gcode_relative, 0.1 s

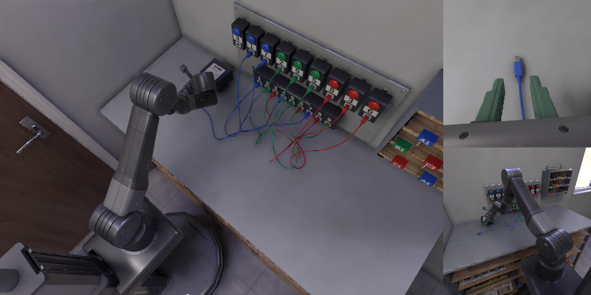R 634 315 91, -8 70 -71, 99 11 0, 30. Base. Camera 230 -451 1145, 25 37 -90, 66 -74 -12

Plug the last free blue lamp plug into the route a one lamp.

G91 G1 X-1.3 Y15.2 Z-14.6 A0.0 B0.0 C0.3 S25.9
